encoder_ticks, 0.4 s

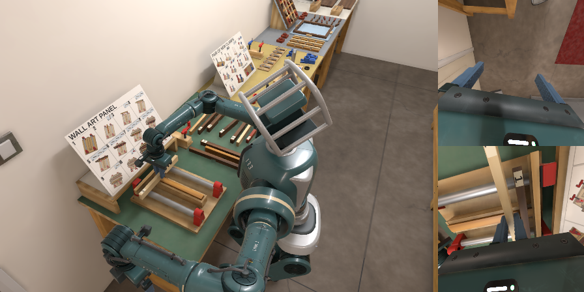R joints 95 14 -94 79 -85 88 -10, 499 -18 126, 0 0 -100, 97 -25 0, 13. L joints -2 117 3 104 117 -84 78, 370 448 230, 0 -1 -100, -90 43 0, 110. Torso joints 321. Base. Camera 69 730 1059, 17 -71 -68, -97 -23 1
3131,2203,975,2949,1085,3047,1934,13,2026,3384,2081,3232,3381,1092,2941,110,321,0,0,2048

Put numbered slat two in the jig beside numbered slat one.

3100,2202,958,2946,1060,3017,1932,0,2026,3384,2080,3232,3381,1091,2941,110,321,0,0,2048
